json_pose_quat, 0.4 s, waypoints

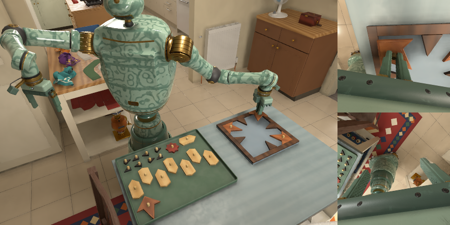R 424 -249 1120, 0 0 -100, 0 -100 0, 110. L -55 659 864, 0 0 -100, 90 43 0, 11. Base. Camera 998 463 1670, -74 -23 -63, -26 96 -5
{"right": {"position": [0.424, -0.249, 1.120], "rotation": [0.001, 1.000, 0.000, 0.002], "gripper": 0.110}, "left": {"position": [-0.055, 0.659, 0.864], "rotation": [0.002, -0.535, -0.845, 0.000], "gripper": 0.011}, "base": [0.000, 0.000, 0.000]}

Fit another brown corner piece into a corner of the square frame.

{"right": {"rotation": [0.001, 1.000, 0.000, 0.001]}, "left": {"position": [-0.056, 0.658, 0.852], "rotation": [0.004, -0.535, -0.845, 0.000], "gripper": 0.000}}
